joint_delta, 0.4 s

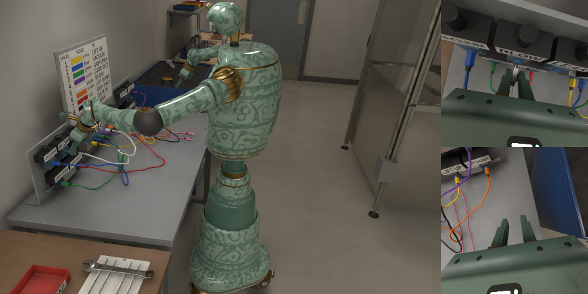R joints 98 99 -107 118 86 -60 43, 403 -485 203, 50 -1 -87, -1 -100 1, 26. L joints 75 50 -81 83 79 -70 58, 617 335 169, 50 1 -87, 1 -100 0, 16. Torso joints 422. Base. Camera -81 1394 827, 10 -88 -47, -99 -14 5

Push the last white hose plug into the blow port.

R500498500498500500500500 L501487502477503503487484 B500500500
